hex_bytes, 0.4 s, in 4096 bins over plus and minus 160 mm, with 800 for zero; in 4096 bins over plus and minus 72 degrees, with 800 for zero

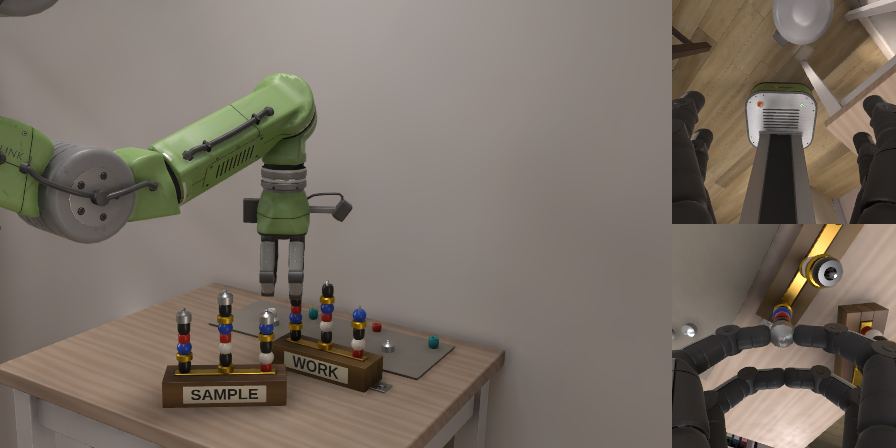R -64 334 972, 0 100 0, 2 0 -100, 14, tips 19 -16 130, 18 14 129, -18 6 126, -18 -7 126. L -562 266 1033, 0 100 0, 98 0 18, 126, tips 18 74 147, 18 -74 147, -18 -74 147, -18 74 147. Base. Camera 1253, 1 23 97, 100 -3 0

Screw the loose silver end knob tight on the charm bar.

84D7558027F97FED3BFFF8027F68018008138068008198078007EE80E800800800800800800000800800800800800800800800800800800800800800800
